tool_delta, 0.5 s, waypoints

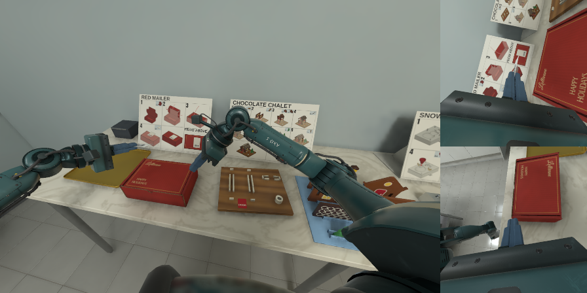R -84 332 340, -63 77 -12, -9 8 99, 0. L -315 312 426, 60 29 74, -3 94 -35, 0. Base. Camera 1315, 0 59 81, 100 0 0

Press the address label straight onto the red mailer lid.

R507595553471502515501 L591549521498511503499 B500500500
